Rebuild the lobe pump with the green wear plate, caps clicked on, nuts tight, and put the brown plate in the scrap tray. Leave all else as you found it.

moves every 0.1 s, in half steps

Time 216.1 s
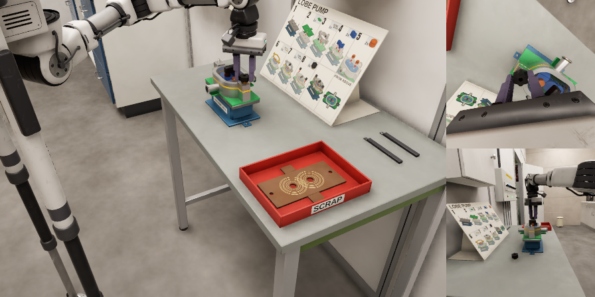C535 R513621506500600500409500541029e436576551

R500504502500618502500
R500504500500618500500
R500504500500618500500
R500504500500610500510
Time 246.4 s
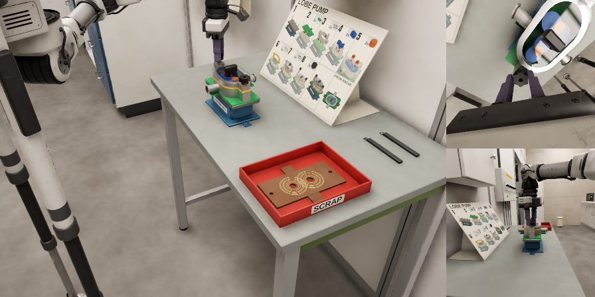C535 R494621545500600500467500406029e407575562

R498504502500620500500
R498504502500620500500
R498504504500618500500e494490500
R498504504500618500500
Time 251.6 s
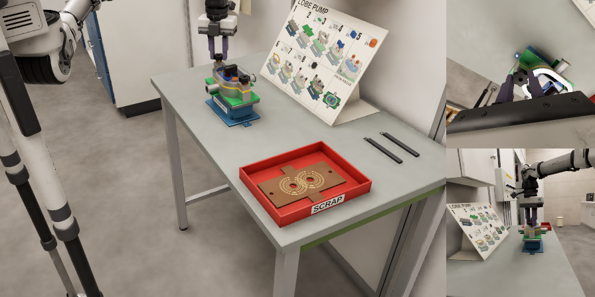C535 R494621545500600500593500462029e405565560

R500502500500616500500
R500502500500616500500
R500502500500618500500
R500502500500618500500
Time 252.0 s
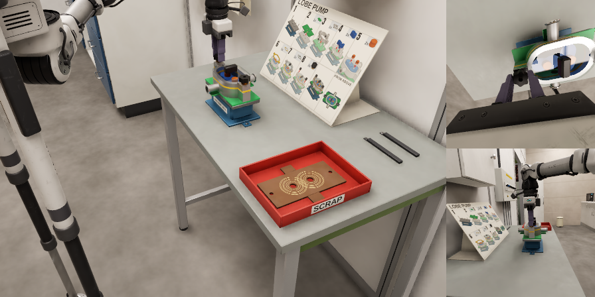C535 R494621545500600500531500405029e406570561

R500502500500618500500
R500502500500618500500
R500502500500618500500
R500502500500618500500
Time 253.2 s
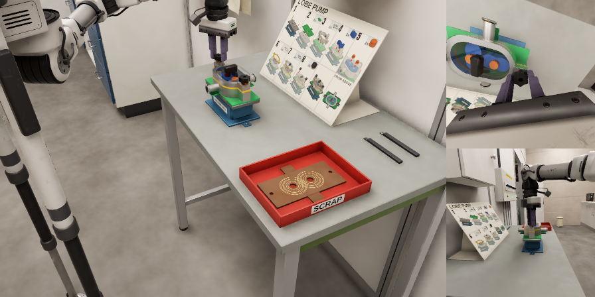C535 R494621545500600500426500567029e407577562

R500504500500610500510
R500504500500568500500
R500504500500524500500
hold
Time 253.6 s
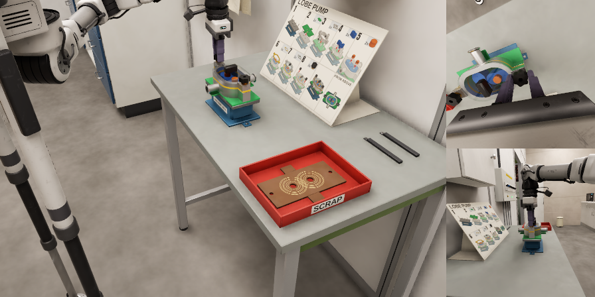C535 R494621545500600500469500595030e407578562

R500504500500500500500
hold
R500498500
hold
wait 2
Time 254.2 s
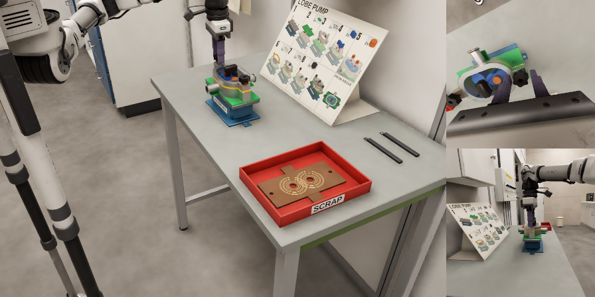C535 R494622545500600500469500595039e407579562

R500500500500452500500
R500500500500404500500
R500500500500384500500
R500500500500382500500
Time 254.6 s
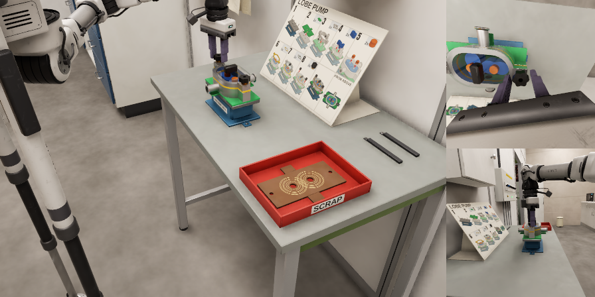C535 R494622545500600500431500572039e407576562

R500500500500382500500
R500498500500382500500
R500500500500382500500
R500500502500382500500
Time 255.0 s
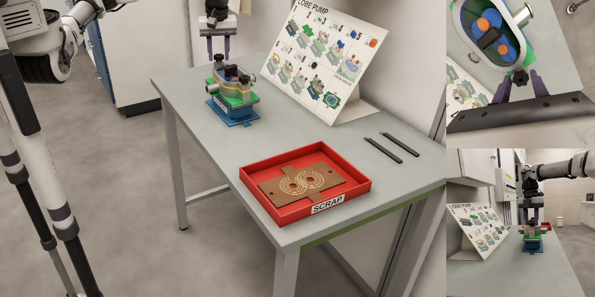C535 R494622545500600500402500483039e406572562

R500498502500382500500
R500500500500382500500
R500500500500382500500
R500500500500382500500e498484496
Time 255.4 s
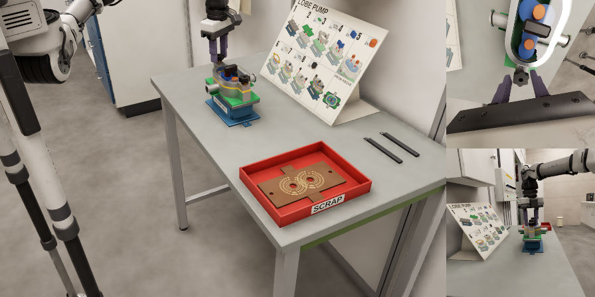C535 R494621545500600500441500419039e406567561

R500500500500382498500
R500500498500384498500
R500498498500384500500
R500498500500382502500
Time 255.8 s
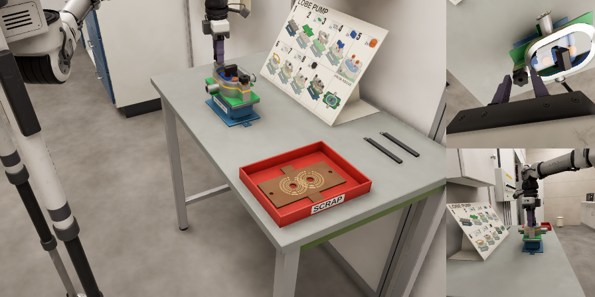C535 R494621545500600500534500406039e405563559

R500500500500382500500
R500500500500382500500e498494498
R500498500500382500500e500506502
R500500500500382500500
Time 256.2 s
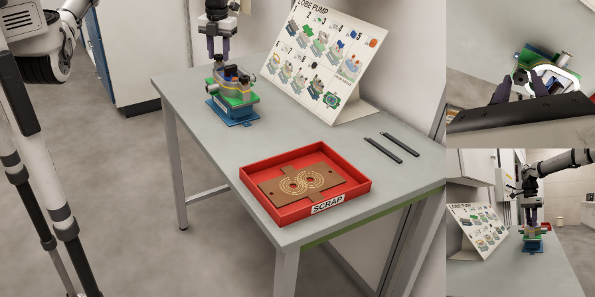C535 R494621545500600500590500456039e405560558

R500500500502384500500e502500500
R500500500502384500500e502508502
R500500500500382500500
R500498500500390500460
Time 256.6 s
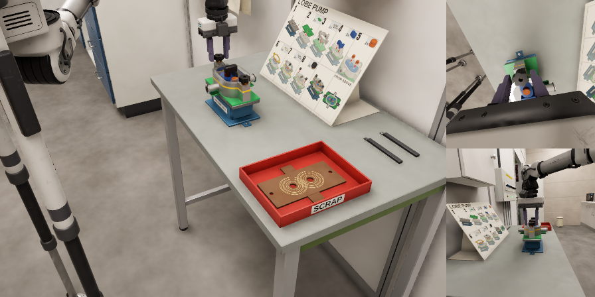C535 R494621545500600500587500550039e405559558

R500498500500430500500
hold
hold
hold
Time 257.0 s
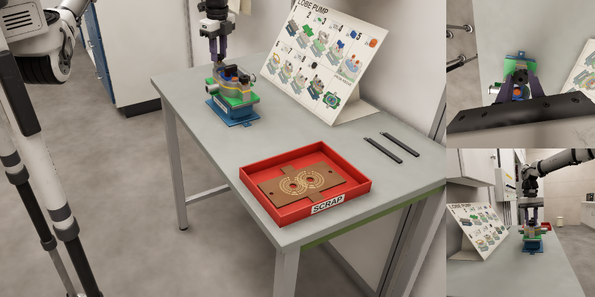C535 R494621545500600500567500574030e405557557

R500500500500500500500
R500500500500508500500
R500500500500548500500
R500502500500592500500
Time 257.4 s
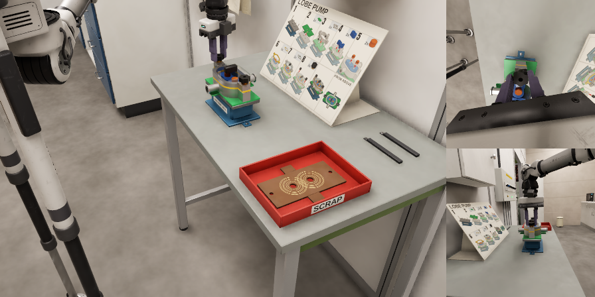C535 R494621545500600500572500570029e405558557

R500502500498614500500
R500502500500618500500
R500502500500618500500
R500502500498618500500
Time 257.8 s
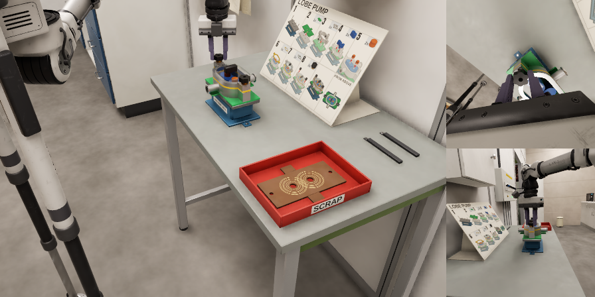C535 R494621545500600500599500483029e405563559

R500502500500618500500
R500502500500616500500
R500502500500616500500
R500502500500618500500
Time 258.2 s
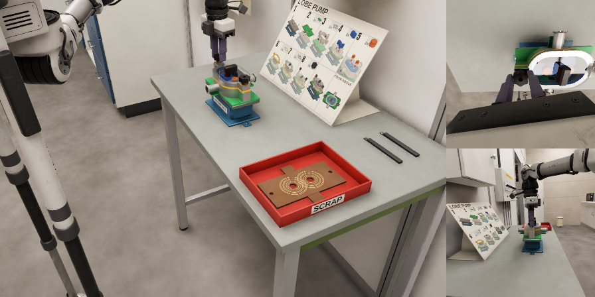C535 R494621545500600500551500414029e406568561

R500502500500618502500
R498502500500618500500
R498502500500618500500
R498502500500618500500
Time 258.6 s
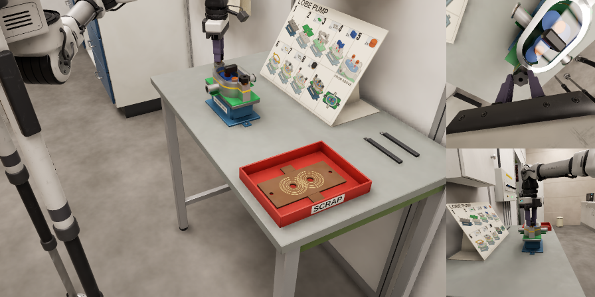C535 R494621545500600500467500406029e406573562

R500504500500618500500
R500504500500618500500
R500504502500618500500
R500504502500618500500
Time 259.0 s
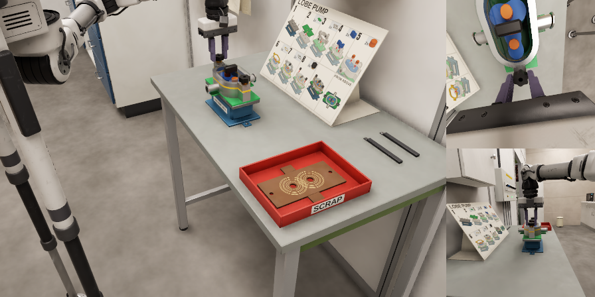C535 R494621545500600500406500465029e407576562

R500504502500618500500
R500504502500618500500e496492500
R500504502500616500500
R500504502500616500500
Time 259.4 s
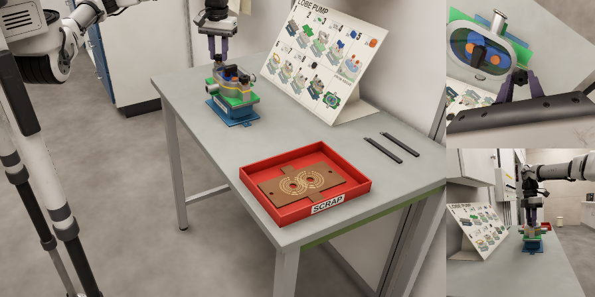C535 R494621545500600500413500549029e407576562

R500504502500618500500
R500504502500610500510
R500504500500570500500
R500504500500526500500
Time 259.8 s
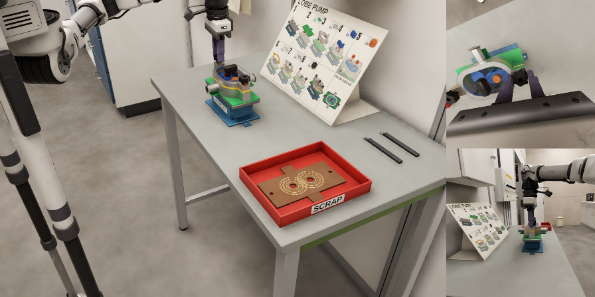C535 R494621545500600500465500594029e407579562

hold
hold
hold
hold
hold
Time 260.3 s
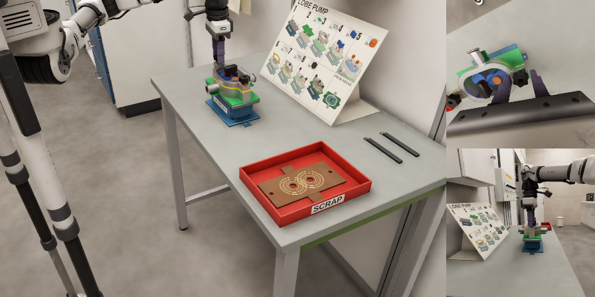C535 R494622545500600500469500595039e407579562

R500500500500452500500
R500500500500402500500
R500500500500384500500
R500500500500382500500
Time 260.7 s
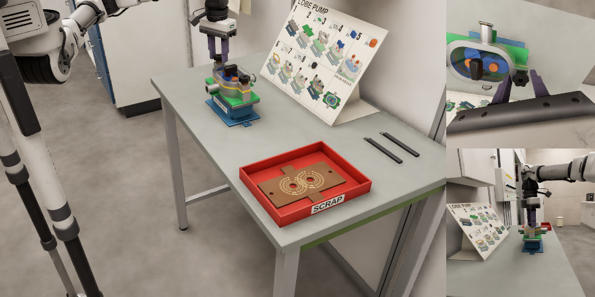C535 R494622545500600500417500556039e407577562

R500500502500382500500
R500498502500382500500
R500498500500382500500
R500500500500382500500
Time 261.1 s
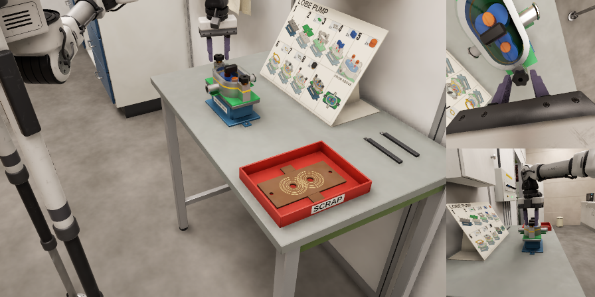C535 R494622545500600500402500482039e406572562

R500500500500384500500
R500500500500384500500
R500500500500382500500e498488498
R500500500500382500500
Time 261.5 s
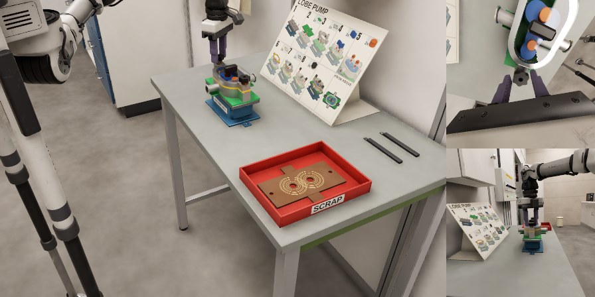C535 R494622545500600500450500413039e406569561

R500500500500382500500
R500498500500382500500
R500498500500382500500
R500500500500382500500
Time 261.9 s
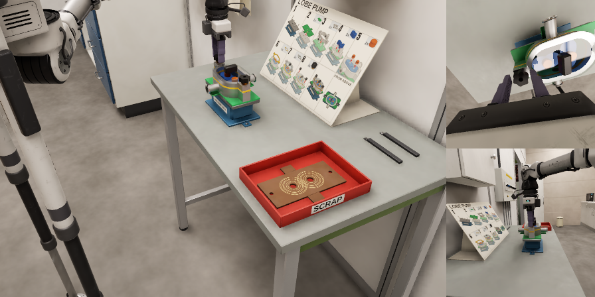C535 R494622545500600500534500406039e405564560

R500500500500382500500
R500500500502384500500e500482494
R500500500502384500500e500502500
R500500498500382500500
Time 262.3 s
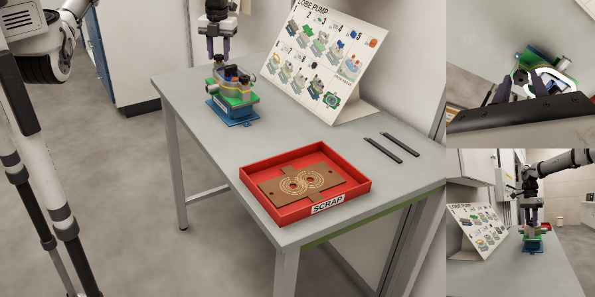C535 R494622545500600500597500476039e405560558

R500498500500382500500e500498500
R500498500500382500500e502506502
R500500500500382500500
R502500500500390500460
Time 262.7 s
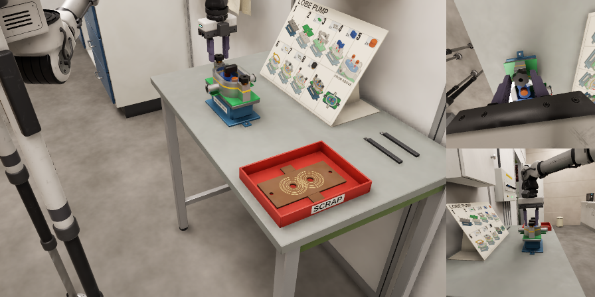C535 R494621545500600500581500559039e405559558

R500498500500432500500
R500500500500476500500
R500500500500496500500
hold
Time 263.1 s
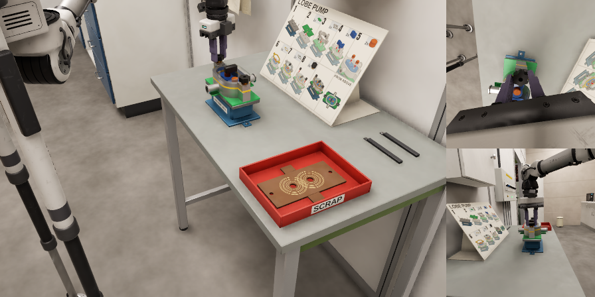C535 R494621545500600500567500574030e405557557

hold
R500500500500508500500
R500502500500548500500e502520508
R500502500500592500500
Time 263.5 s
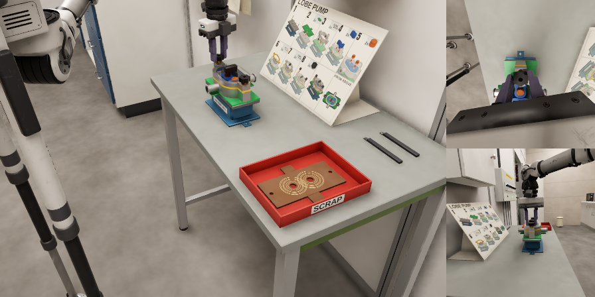C535 R494621545500600500583500556029e405558558

R500502500500614500500
R500502500500618500500
R500502500500618500500
R500502500500618500500
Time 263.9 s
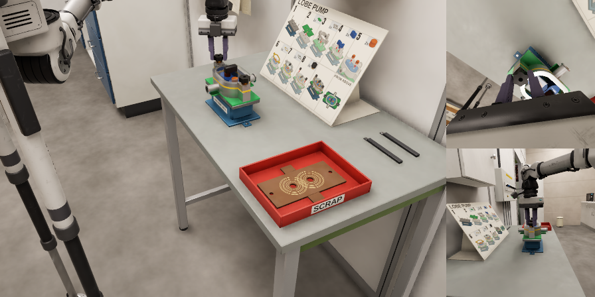C535 R494621545500600500596500473029e405564560

R500502500500618500500
R500502500500618500500
R500502500500618500500
R500502500500618500500
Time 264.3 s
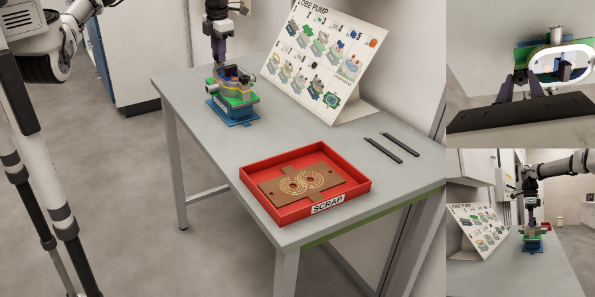C535 R494621545500600500541500409029e406569561

R500502500500618500500
R498502500500618500500
R498504500500618500500
R500504500500618500500
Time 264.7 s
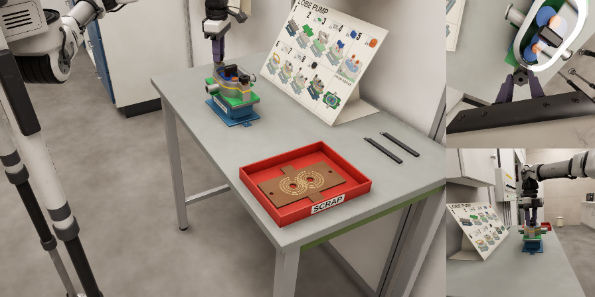C535 R494621545500600500467500406029e406573562

R500504500500618500500
R500504500500618500500
R500504502500618500500
R500504502500618500500
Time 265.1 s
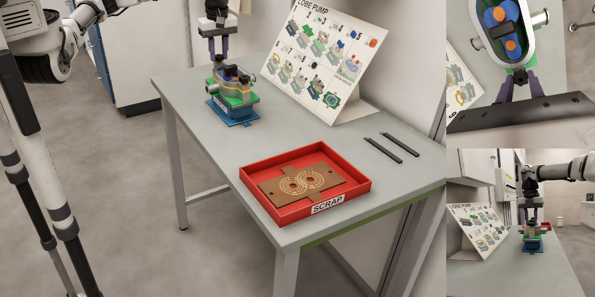C535 R494621545500600500403500476029e407576562

R500504502500616500500
R500504502500616500500e500488498
R500504502500618500500
R500504502500618500500
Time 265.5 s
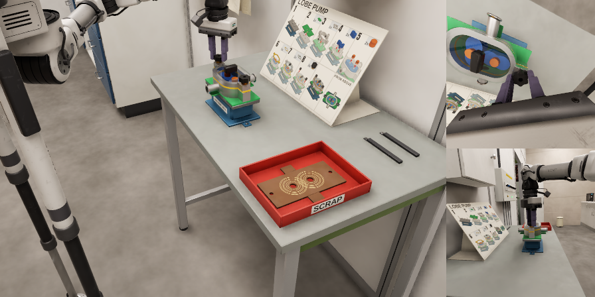C535 R494622545500600500419500558029e407576562

R500504502500618500500
R500504500500610500510
R500504500500568500500
R500504500500526500500
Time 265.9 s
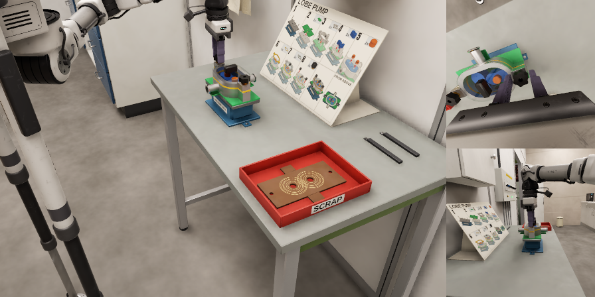C535 R494622545500600500469500595040e407578562

hold
hold
hold
R500500500500450500500
R500500500500402500500
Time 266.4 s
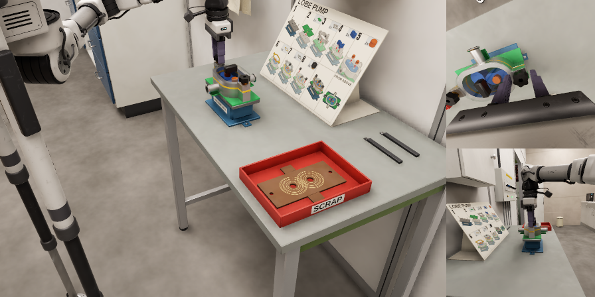C535 R494622545500600500466500594039e407578562

R500500500500384500500
R500500502500384500500
R500500502500382500500
R500498500500382500500
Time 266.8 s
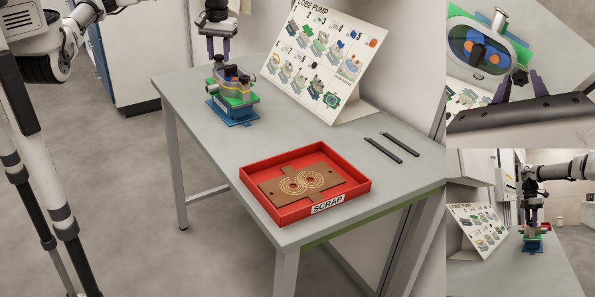C535 R494622545500600500403500526039e406574562

R500500500500382500500
R500500500500382500500e498488498
R500500500500382500500
R500500500500382500500
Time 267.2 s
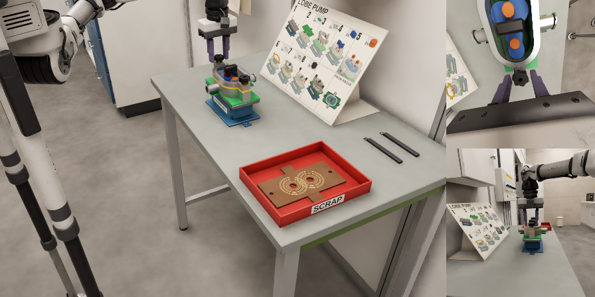C535 R494622545500600500418500442039e406571561

R500498500500382500500
R500498500500382500500
R500500500500382500500
R500500500500384500500
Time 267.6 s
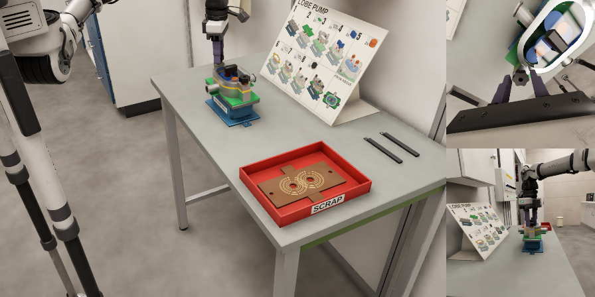C535 R494622545500600500492500400039e405566560

R500500500500384500500e496482496
R500500500502382500500
R500500500500382500500
R500498498500382500500
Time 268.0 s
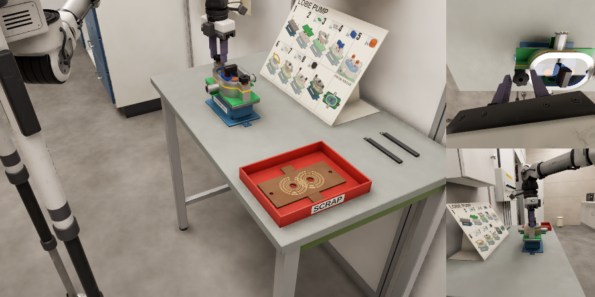C535 R494622545500600500571500429039e405561559

R500498500500382500500e500500500
R500500500500382500500
R500502502500382500500e500504502
R500498500502384500500e502508502
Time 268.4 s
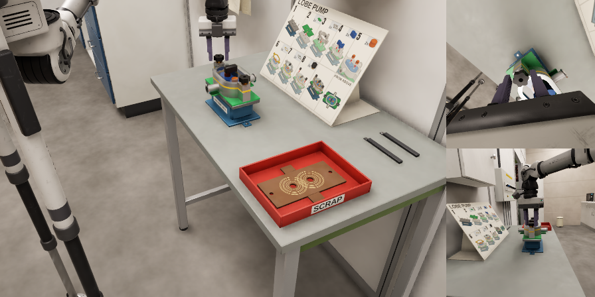C535 R494622545500600500600500509039e405560558

R500500498500384500500
R502500500500390500460
R500498500500430500500
R500500500500474500500
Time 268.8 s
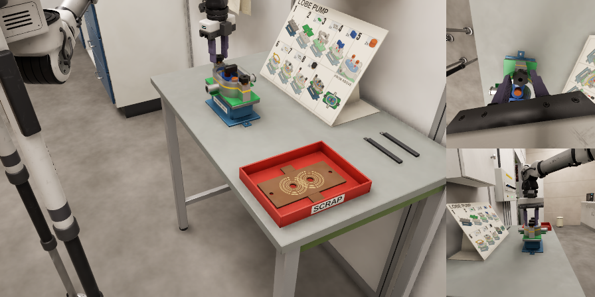C535 R494622545500600500568500573039e405557557

hold
hold
hold
hold
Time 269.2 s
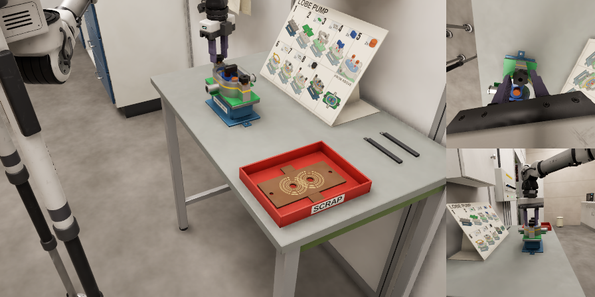C535 R494622545500600500567500574039e405557557

hold
hold
hold
R500500500500508500500
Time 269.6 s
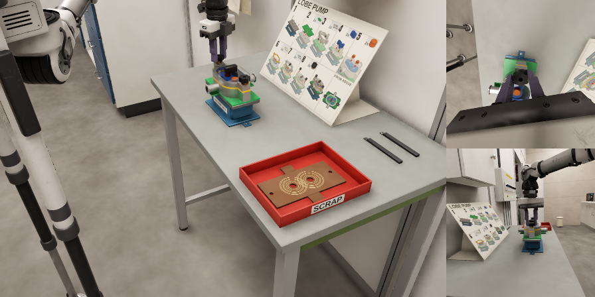C535 R494622545500600500568500574030e405557557

R500500500500546500500
R500500500500588500500
R500500500500608500500
R500500500500610500500
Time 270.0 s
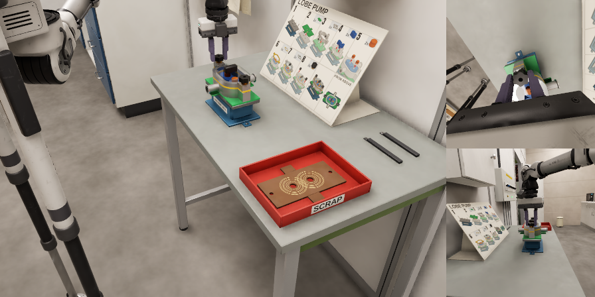C535 R494622545500600500598500519030e405561559

R500500500500610500500
R500500500500612500500
R500502500500612500500
R500502500500610500500
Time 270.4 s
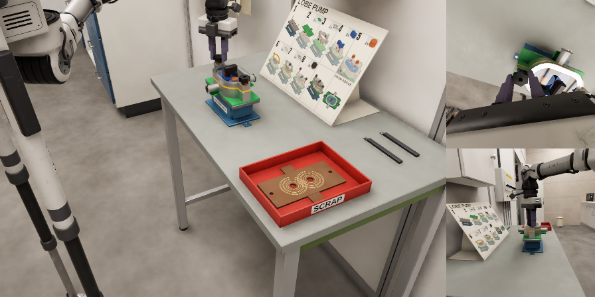C535 R494622545500600500581500441030e405566560

R500502500500610500500
R500502500500612500500
R500502500500612500500e502528506
R500502500500612500500
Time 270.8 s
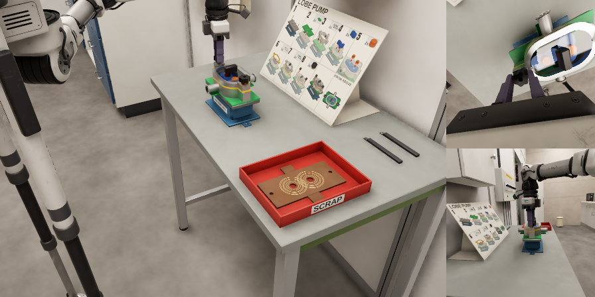C535 R494622545500600500512500401030e406571561

R500502500500612500500
R500502500500610500500
R500502500500610500500
R500502500500612500500
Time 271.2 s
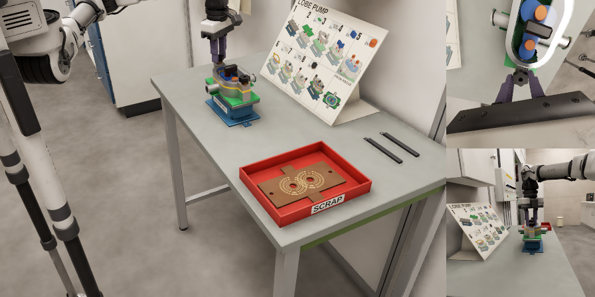C535 R494622545500600500444500417030e406575562

R500502500500612500500
R500502500500612500500
R500504500500612500500
R500504500500610500500
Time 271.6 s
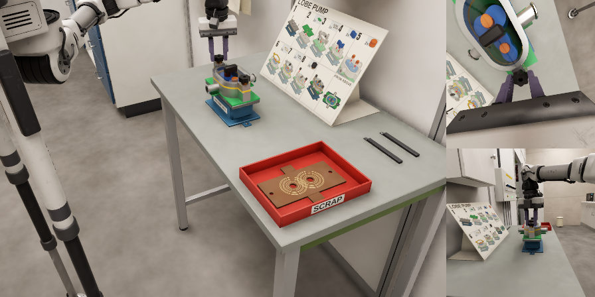C535 R494622545500600500400500496030e407578562

R500504500500610500500e500488498
R500504500500604502500
R500504500500566502500
R500504502500526500500
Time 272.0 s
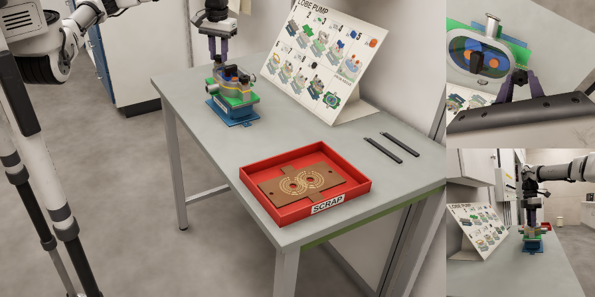C535 R494622545500600500415500552030e407577562

hold
hold
R500504500500500502514
hold
R500504500500500500500
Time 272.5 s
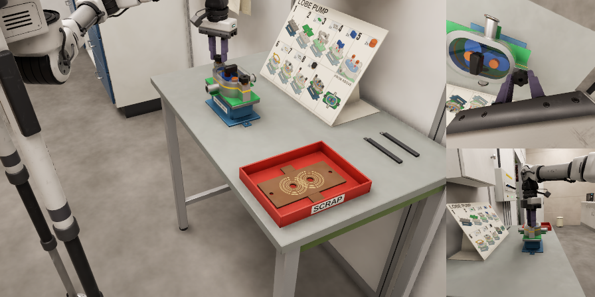C535 R494622545500600500415500553030e407577562

hold
hold
hold
hold
hold
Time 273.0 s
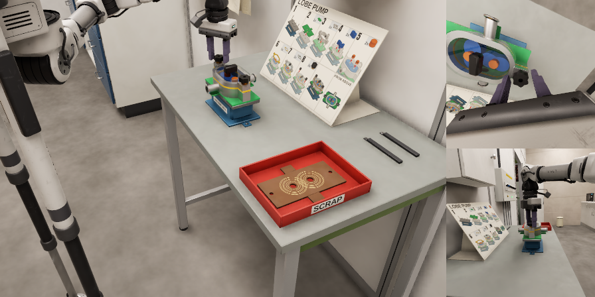C535 R494622545500600500415500553044e407577562

R500482500
R498462500
R490438493e492444492
R479426483500500500540e481424487
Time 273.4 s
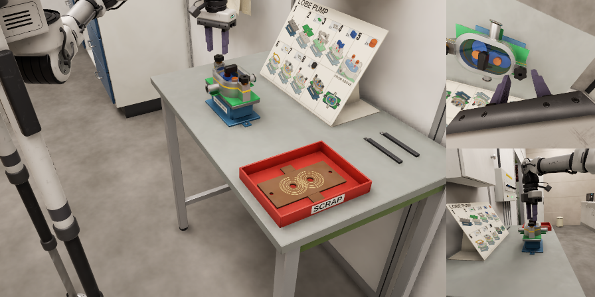C535 R493615545500600500415500553044e406571561

R456434463500500500540e465438490
R437454448500500500540e452468497
R425472441500500502540
R425482441498500502540
